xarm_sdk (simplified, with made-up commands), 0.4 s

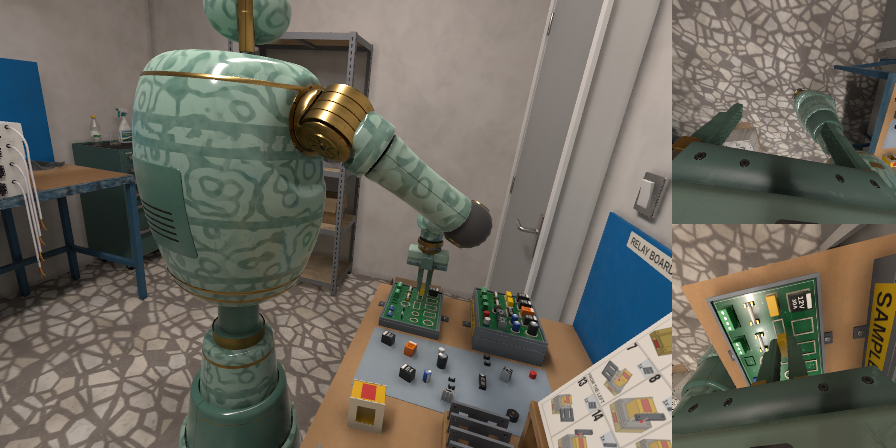R 451 -268 65, 0 -1 -100, 37 -93 0, 11. L 366 437 439, 0 -1 -100, 0 -100 1, 110. Base. Camera -448 -634 554, 74 59 -32, 64 -77 7
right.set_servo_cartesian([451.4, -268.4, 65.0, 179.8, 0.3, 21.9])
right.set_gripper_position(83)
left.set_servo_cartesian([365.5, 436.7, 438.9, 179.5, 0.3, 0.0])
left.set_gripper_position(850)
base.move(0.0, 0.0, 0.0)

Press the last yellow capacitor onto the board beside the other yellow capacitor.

right.set_servo_cartesian([459.7, -259.6, 49.7, 179.6, -0.1, 20.6])
right.set_gripper_position(0)
left.set_servo_cartesian([364.9, 436.4, 439.1, 179.5, 0.2, 0.1])
